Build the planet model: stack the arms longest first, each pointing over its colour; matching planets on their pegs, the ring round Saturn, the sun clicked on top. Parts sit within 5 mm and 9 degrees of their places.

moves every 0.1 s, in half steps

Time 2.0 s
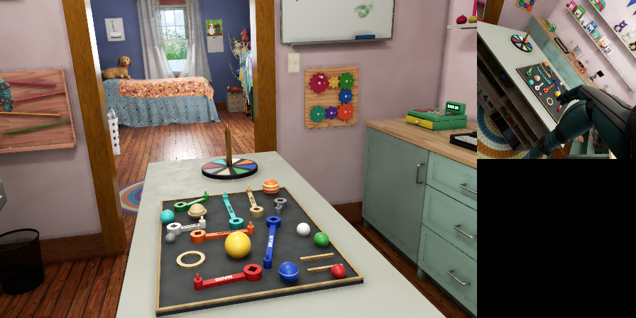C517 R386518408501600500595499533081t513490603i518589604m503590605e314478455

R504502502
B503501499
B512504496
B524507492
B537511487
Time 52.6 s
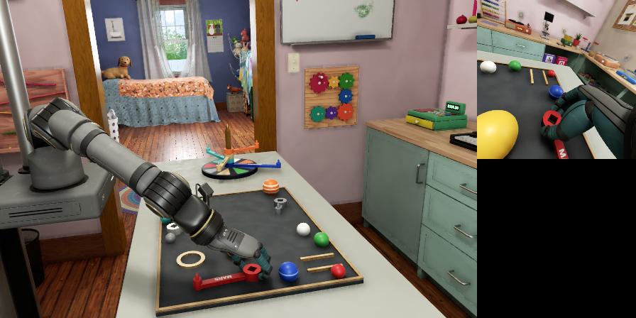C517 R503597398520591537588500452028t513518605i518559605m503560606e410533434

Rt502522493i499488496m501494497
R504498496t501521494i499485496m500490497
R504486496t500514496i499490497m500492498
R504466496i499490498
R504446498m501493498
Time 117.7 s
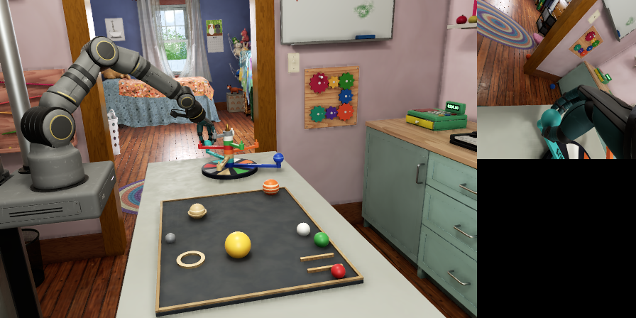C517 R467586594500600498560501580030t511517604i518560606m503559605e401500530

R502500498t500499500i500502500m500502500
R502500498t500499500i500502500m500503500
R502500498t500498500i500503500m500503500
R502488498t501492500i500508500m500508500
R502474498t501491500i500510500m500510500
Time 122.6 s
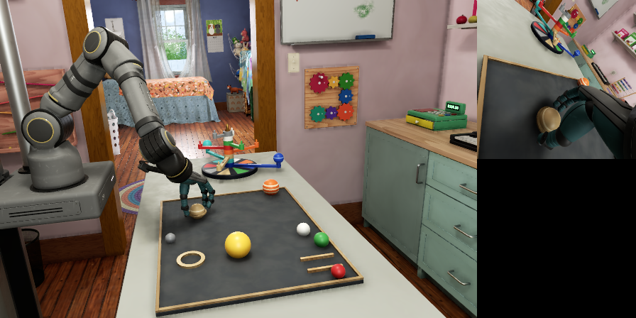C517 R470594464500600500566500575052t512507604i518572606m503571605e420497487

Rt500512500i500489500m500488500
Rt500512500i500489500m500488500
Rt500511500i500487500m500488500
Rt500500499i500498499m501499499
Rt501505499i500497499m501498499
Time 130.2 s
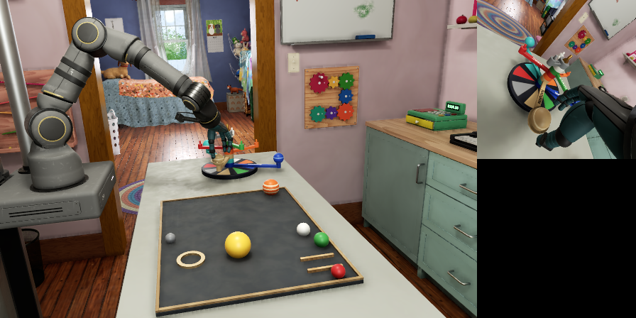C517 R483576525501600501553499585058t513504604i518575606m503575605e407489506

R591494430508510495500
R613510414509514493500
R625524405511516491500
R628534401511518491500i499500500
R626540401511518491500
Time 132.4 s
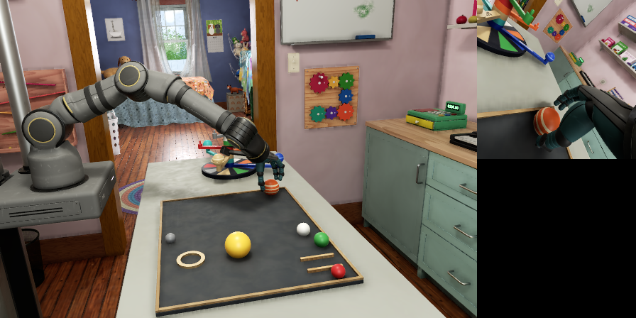C517 R519593497509599510565486575060t513503604i517576606m503575605e435518493

R504516498
hold
hold
hold
Rt500503500i500499500m500497500
Rt500509500i500493500m500492500
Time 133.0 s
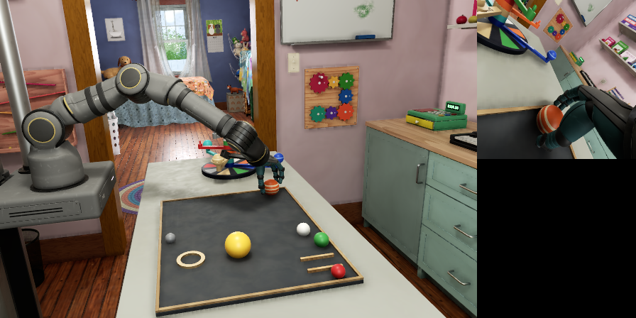C517 R520594497509599510565486575057t513504604i517575606m503574605e435519493

Rt500512500i500490500m500488500
Rt500512500i500490500m500488500
Rt500511500i500489500m500490500
Rt500502500i500499500m500499500
Rt501511499i500496499m500498499
Rt501519496i500491498m500495498
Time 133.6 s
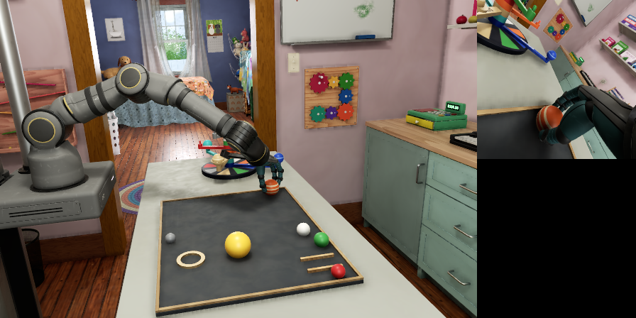C517 R520594497509599510565486575041t513512605i518566606m503566606e435519493

R504502500t501521496i500489498m500493498
R502492500t500516497i500490498m501492498
R502480506t500515497
R500462528500502500500
R499448558500504500500
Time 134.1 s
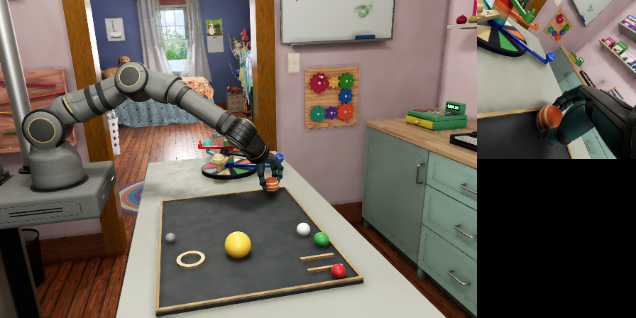C517 R519592498509599510565486575040t513513605i518565605m504565605e434518494

R494440599500508500500
R493438629500512500500
R488444651502516500500
R487448664502520500500
R486454670502522500500t502518497i499490499
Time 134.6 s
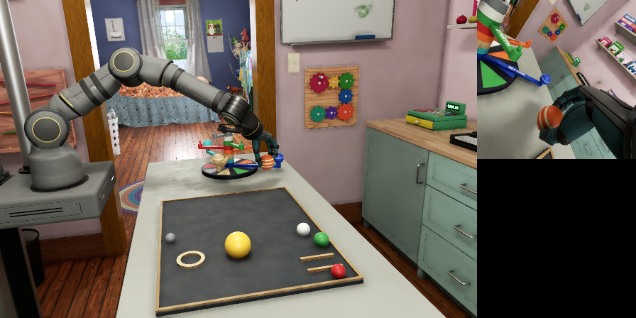C517 R518581520510599509570486570040t512513605i518565605m504565605e427508506

R486456674500522500500t502521496i499489498m500492498
R486460676500522500500t502518496i499490498
R486462676500522500500t501516497i499491498m500493498
R486466674502520500500i499491499
R488468670502518500500m500493499
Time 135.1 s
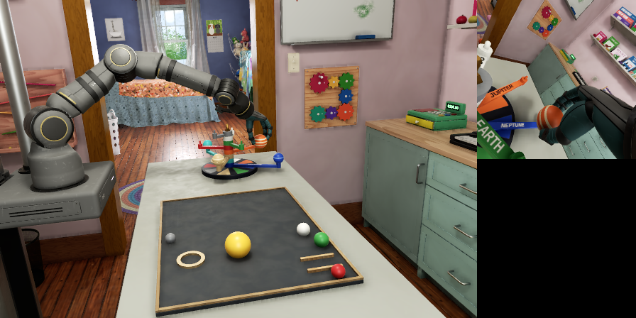C517 R515573553511599508580487559040t513513604i517565605m503565605e418507521

R488478651502514500500i500491499
R490488627
R493502589
R496512554
hold
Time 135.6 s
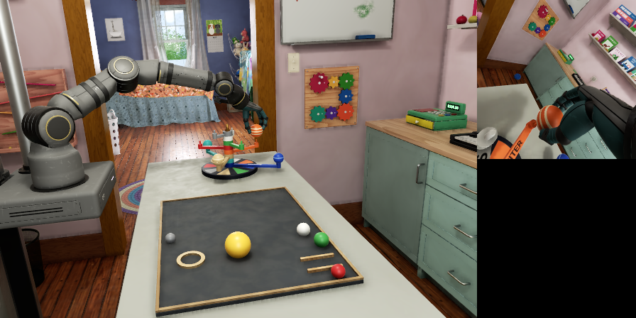C517 R514570576511599507583486554040t513513604i518565605m503565606e415516531

hold
hold
hold
hold
R504508498498500498500
R504512498496500498500
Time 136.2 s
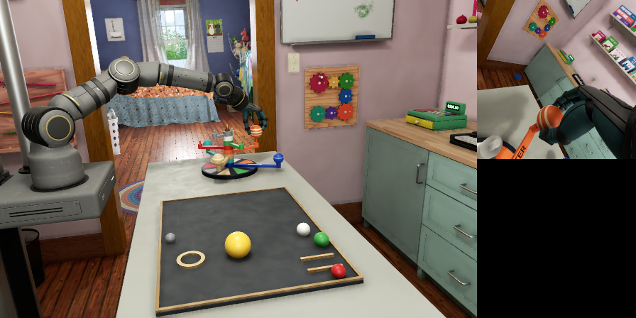C517 R513571577512599508583486554040t513513604i518565605m503565606e415516532

R504516498
R504516498
R504514498
R502512498
R502514498
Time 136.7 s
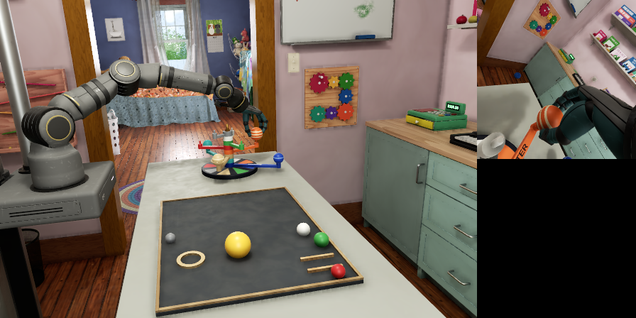C517 R514573577512599506583487554040t513513604i518565605m503565606e416517532

R502516498
R502518500
R504516498500500502500
R504514498
hold
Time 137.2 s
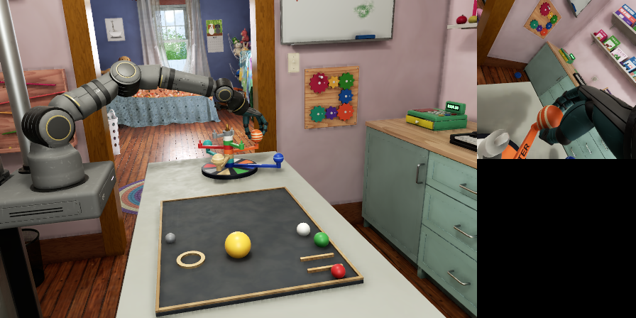C517 R514575577512599506583487554040t513513604i518565605m503565606e416518533

hold
Rt500518497i499489499m501492498
Rt500520496i499488498m501491497
Rt500522495i499487497m501490497
hold
R504508502497500506500
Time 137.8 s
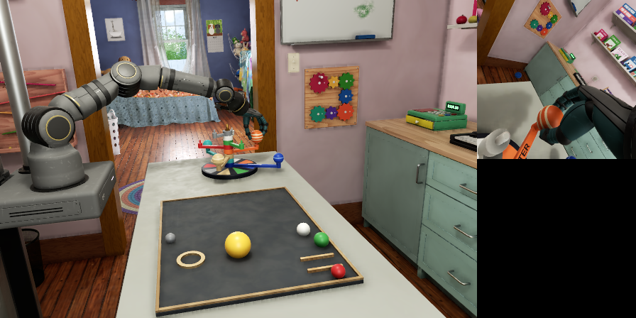C517 R514576577512599506583487554039t513513604i517565605m504565605e416519532

R506514501493500511500i500487498
R508520503491500513500
R506524501491500511500
R506526500
R504528498
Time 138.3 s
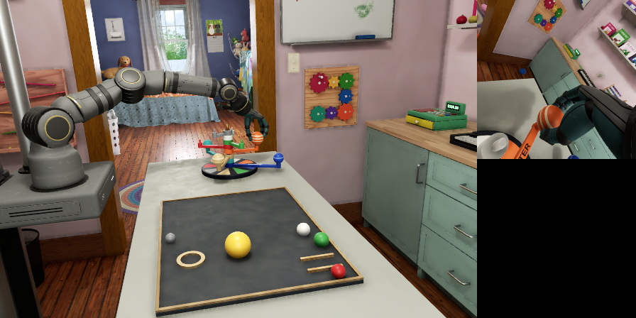C517 R514578577506600501584494555039t512513604i518565605m504565605e419524532

R502526498
R502526498500500502500
R502522498
R502516498t502521496
R504508498
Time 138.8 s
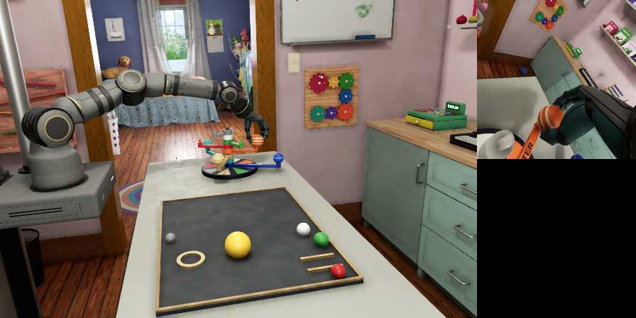C517 R514580577505600501584495555039t512514604i518565605m504566605e420525532

R504496498
R504484498504500496500
R500476496507500491500t503522496
R500478496507500489500t503519496i499489498m500491498
Rt502517497i499491499m500493498
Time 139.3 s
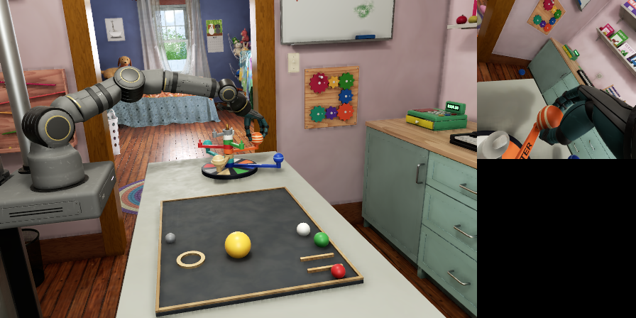C517 R514577577508600503583491555039t513513605i518565605m504565605e418522532

Rt502516497i499492499
R502500498
hold
hold
hold
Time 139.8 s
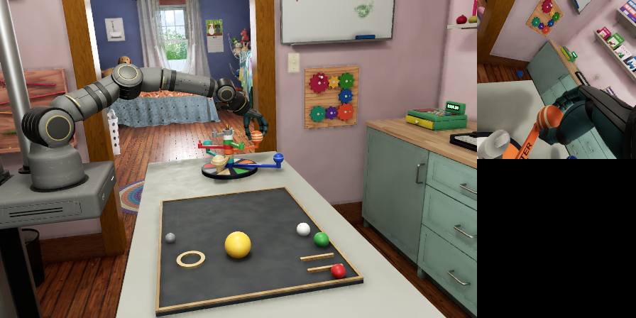C517 R514576577510599504583490555040t513512605i517565605m503565605e417520533

Rt500512498i499493499m500495499
R502502498t500504500i500498500m500498500
R502500498t500499500i500501500m500501500
Rt500499500i500501500m500501500
Rt500499500i500502500m500502500
R504500498t500498500i500502500m500502500
R504492498t500495500i500506500m500505500
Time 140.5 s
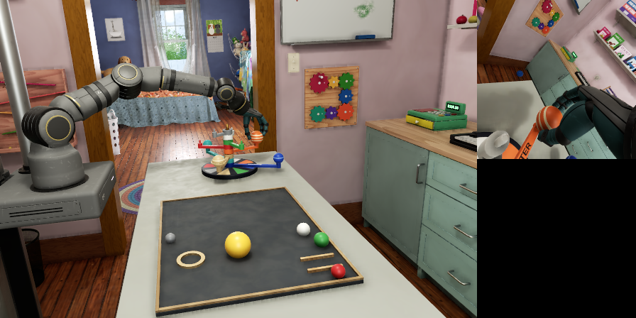C517 R514576577510599504583490555045t513510605i518568606m503567605e417520533

R504480498t500493500i500507500m500507500
R503468494t499495500
R505460486
R509466459500502500500
R514476429500506500500
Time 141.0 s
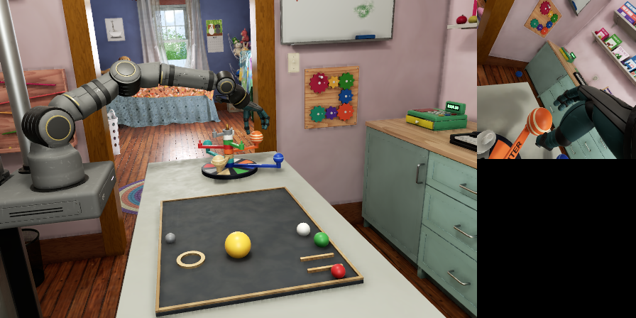C517 R514570574510599504583489554058t513504605i518574606m503574605e416518532

R519494390502514500500
R525506363502520500500e493446466
R527516343502526500500
R528520333500530500500
R528522329500532500500
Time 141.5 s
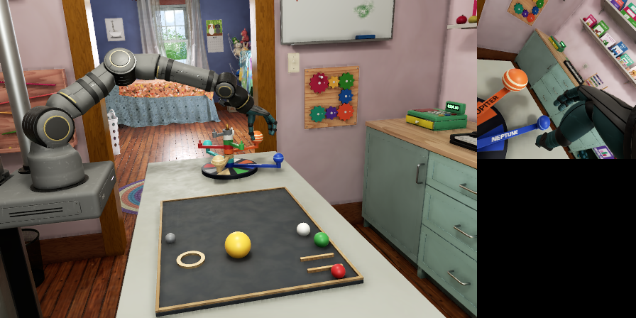C517 R518570552511599504589488544058t513504605i518574606m503574605e416509526

R528522327500534500500
R530524327502534500500
R528524329500532500500
R527522343500526500500
R523520362500520500500
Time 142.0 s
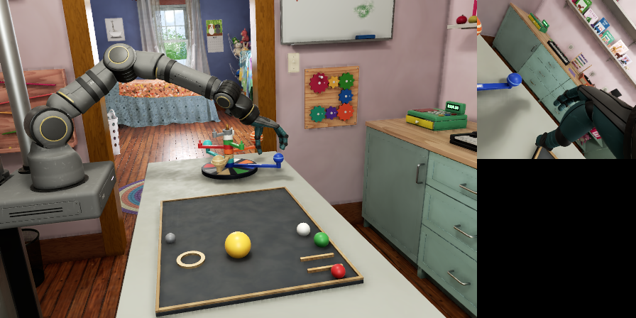C517 R523574518512599502597488523058t513504605i518574606m503574605e420506518

R519518394
R514516425
R510512457
hold
hold
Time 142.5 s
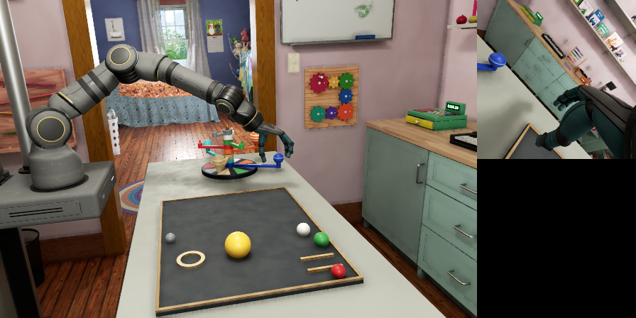C517 R525576506512599501597488520058t513504605i518574606m503574605e423507512

hold
hold
R502502498 B500496500
B500485500
B499469500
B499454500
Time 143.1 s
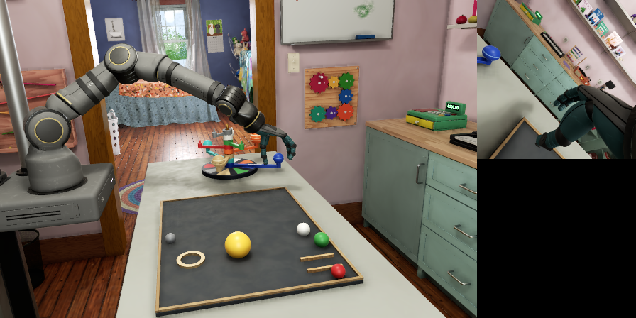C517 R526576498512599501597488520058t513504605i518574606m503574605e424507507

B500443500
B500440500
B499443500
B498452500
B499464500
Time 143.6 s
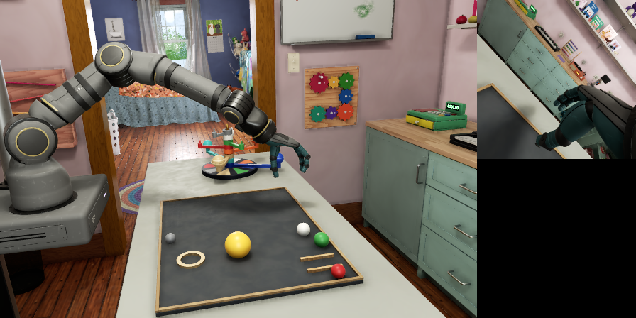C517 R530576471512599502597488519058t513504605i518574606m503574605e428506480

B499481500
hold
hold
hold
hold
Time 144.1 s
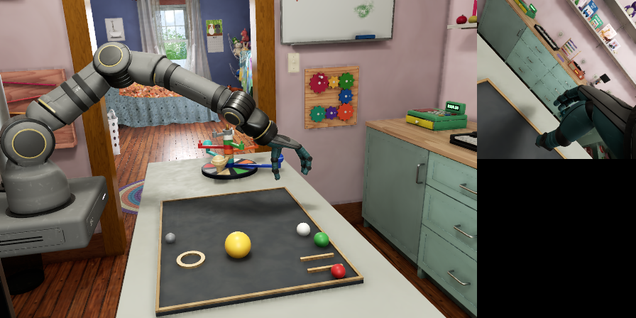C517 R530576468512599501597488519058t513504605i518574606m503574605e428506475

hold
hold
R501502488
R504504472
R509508439500504500500
R515514408500508500500
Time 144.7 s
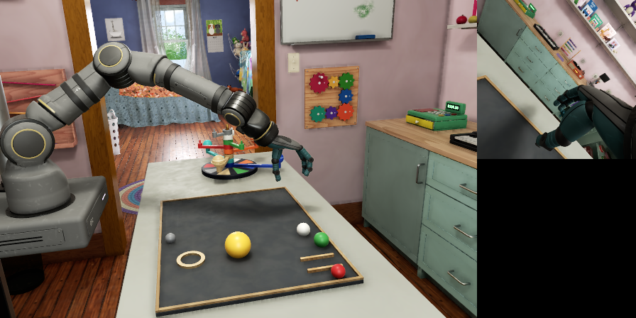C517 R531576465512599501597488519058t513504605i518574606m503574605e429506474

R520520376500518500500
R524524352500524498500
R527528335502530498500
R528530327502532498500
R528532325502534498500
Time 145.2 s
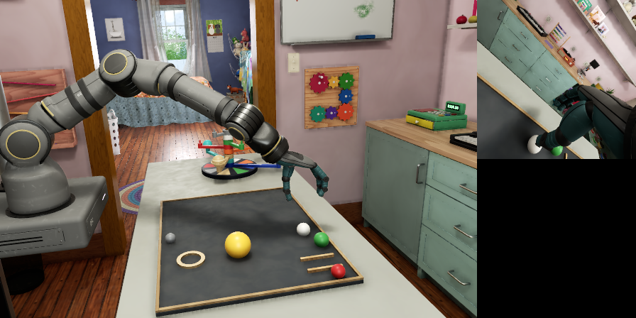C517 R535580439513599500599487505058t513504605i518574606m503574605e436512464

R528532325500534498500
R526534327500534498500
R524536331500530498500
R522538350500524498500
R520540372500516498500
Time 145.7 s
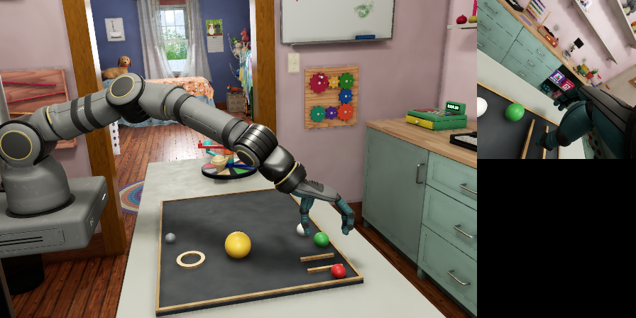C517 R540586407513599498598487485058t513504605i518574606m503574605e443525449

R513538411
R508534445
R504524474
hold
hold
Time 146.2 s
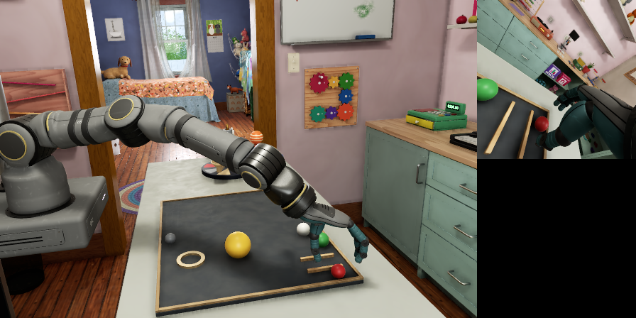C517 R541591396513599498597486481058t513504605i518574606m503574605e444534439

R500504500
hold
hold
R500508500t500502500i500499500m500497500
R500514500t500508500i500493500m500495500
R500526500t500510500i500490500m500495500
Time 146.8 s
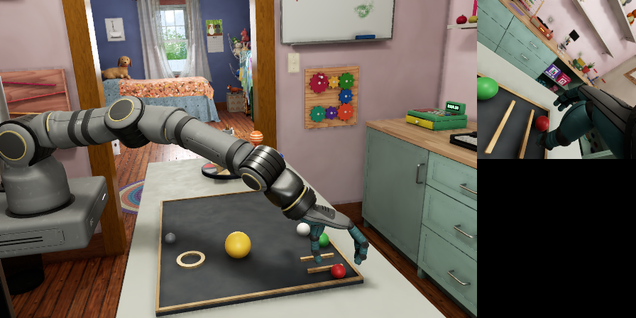C517 R541592396514599497597486481053t513506605i518572606m503572605e444534439

R500532502t500504500i500496500m500495500
R500532502t500503500i500496500m500495500
R500528502m500499500
R500520500t500508499i500493499m500498499
Rt500502500i500499500m500498500
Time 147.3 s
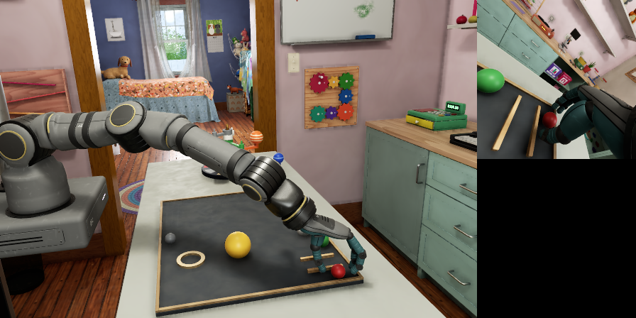C517 R542597396513599497597486481039t513514605i518564605m503567605e444537438

Rt500507499i500496499m500496499
Rt500498500i500502500m500499500
hold
hold
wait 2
R498500502
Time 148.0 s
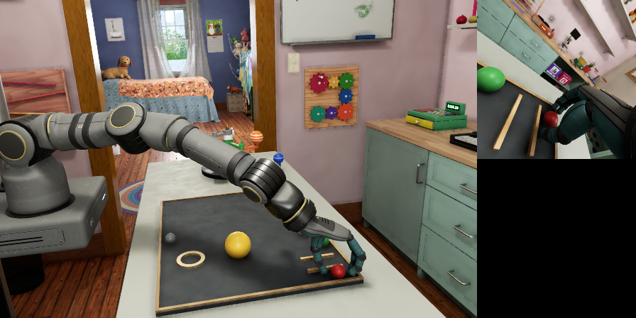C517 R542597396514599497597486481037t513514604i518564605m503564605e444537438

hold
hold
hold
hold
Rt500503500i500498500m500498500
Rt500508500i500492500m500492500
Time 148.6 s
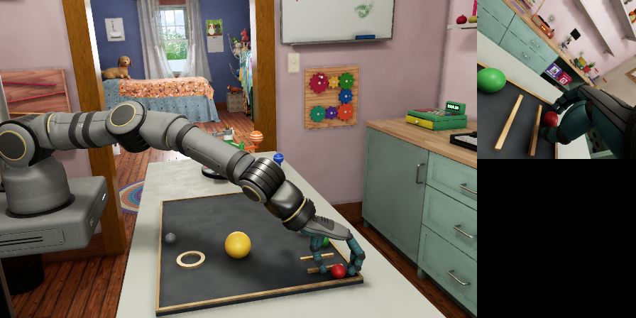C517 R541597396514599497597486481035t513516604i518563605m503563605e444537439

Rt500512500i500488500m500489500
Rt500511500i500488500m500489500
Rt500504500i500498500m500497500
Rt501505498i500497498m500500499
Rt501512496i500494497m500499498
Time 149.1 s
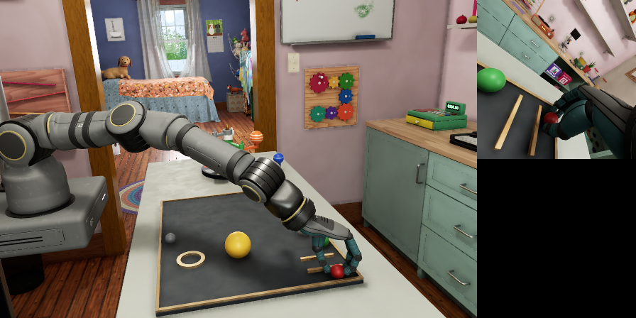C517 R541597396514599497597486481020t513523604i518555605m503556605e444537439

Rt502516495i499490497m500496498
R500500500
R500488500t501515495i499489497m501494498
R498476500t501512496i500490497
R497464506t501511497i500491498m501495499
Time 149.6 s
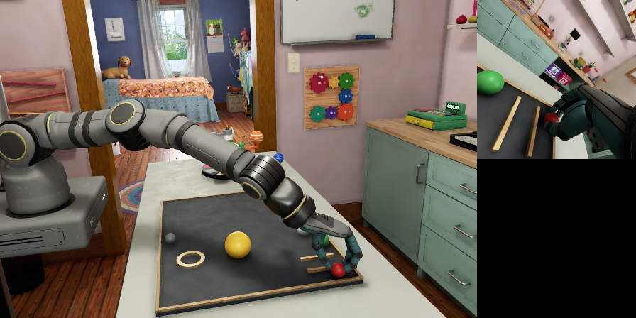C517 R541596396514599497597486481016t513525604i518553605m504556605e444536439

R491458515500500498500i500493498m500495499
R481456540503498494500
R466458569507498489500
R448460605511496483500
R433462632516496479500
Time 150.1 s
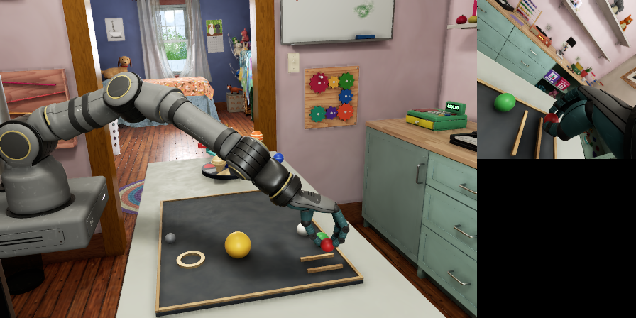C517 R538587404519598500596482481017t513525604i518553605m503555605e442522448

R422466651518494474500t501512497
R415470660520494472500t501514496i499492498m500494498
R413472662522492470500t501516495i499491497m500493497e422406575
R413472662522492470500e422426579
R415472658522490470500t501517494i499489496m501492497e422440577
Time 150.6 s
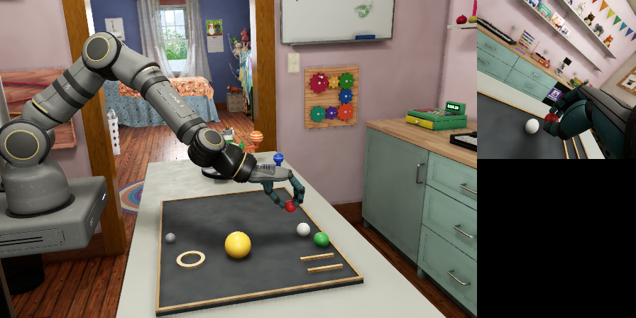C517 R523580437538591515592465482009t513529603i517550604m503553604e429501462

R419470657520492470500e421446569
R419470657518492472500t501508497i500495498e419452561
R421470657514492475500i500495499m500499501e416456553
R431474636510494481500t500492505i501503503m500501503e425464540
R453484592507496489500t500495503i500503502m500503502e446476525
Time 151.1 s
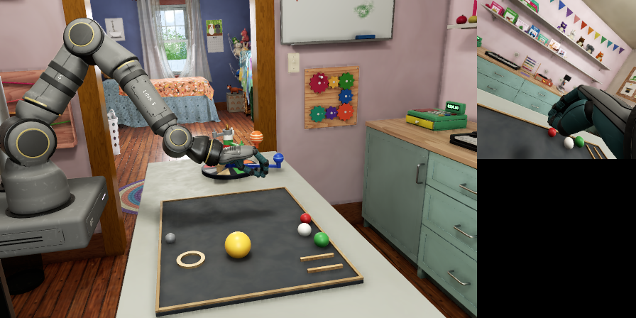C517 R510574464551583525586452483000t513536601i517546604m504548604e414492474

Rt500492503i500504501m500502501
Rt500497501i500501500m500500501
hold
R500502500
hold
Rt500498500i500502500m500501499
R502494498t500493500i500507500m500507499
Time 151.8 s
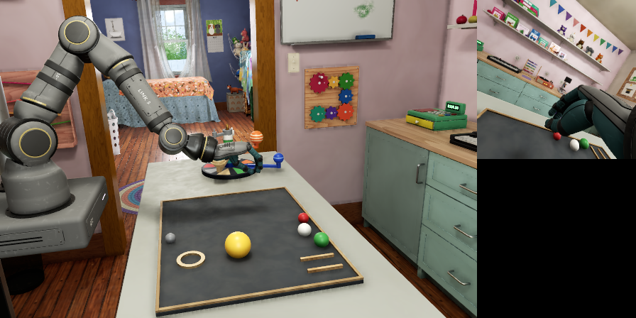C517 R507573470552581526585451483006t513530604i518549605m504549605e411491475

R504482498t500488500i500513501m500512500
R515476491498502502500t500486500i500514500m500514500
R530480479497504506500t500490500i500509500
R555500465489512517500
R578528453483520532500
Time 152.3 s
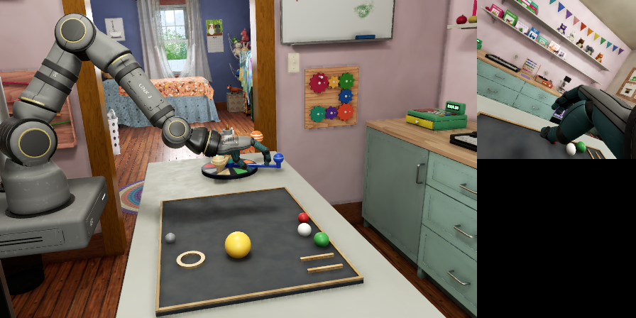C517 R510569468551583524586453482036t513515604i518564605m504564605e410490473

R600556444474526548500
R615580434467532559500
R615588430467530559500
R605590431470526551500
R580578443481518536500
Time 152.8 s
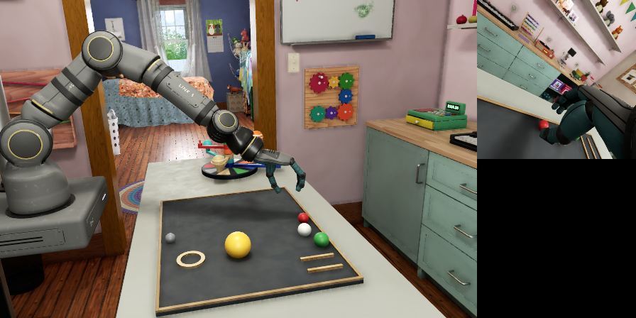C517 R529583456522598501594479473037t513514604i518564605m504565605e428501466

R551564462
R526546480
R511528491498502502500
hold
hold
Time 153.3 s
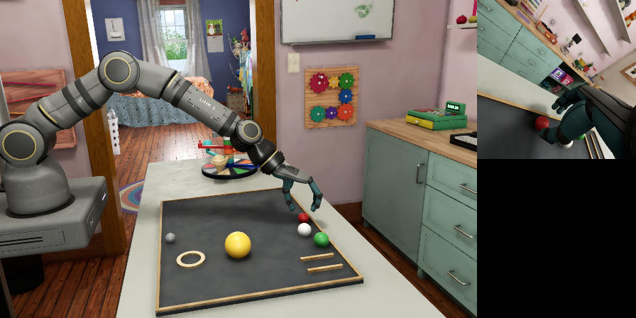C517 R535591451513599496594486469037t513514604i518564605m504565605e435510461

hold
R500512500
R500524500
R500534500
R500538500500498500500
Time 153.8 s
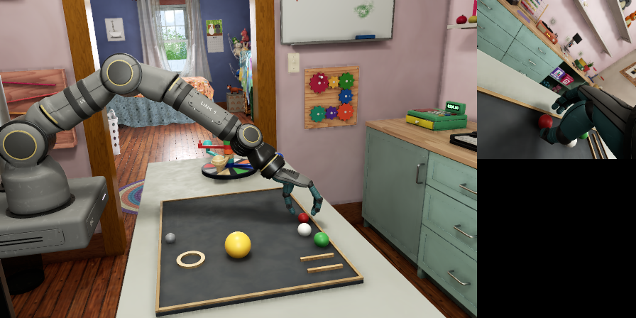C517 R535595451513599496594486469037t513514604i518564605m504565605e436512462

R500528500
hold
hold
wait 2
Rt500506500i500495500m500495500
Rt500512500i500489500m500490500
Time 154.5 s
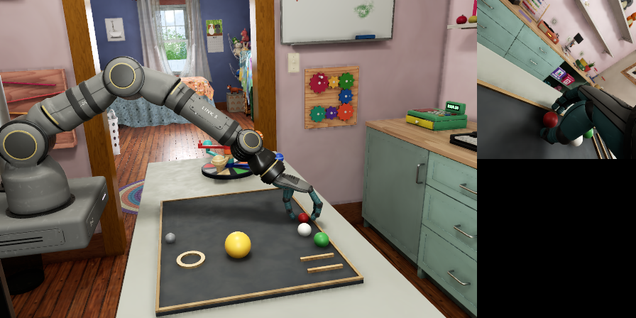C517 R535597451513599496594486470035t513515604i518563605m504564605e437514463

Rt500512500i500489500m500489500
Rt500511500i500489500m500489500
Rt500503499i500498499m500501500
Rt501510496i500495497m500500498
Rt502518493i499491496m500498497
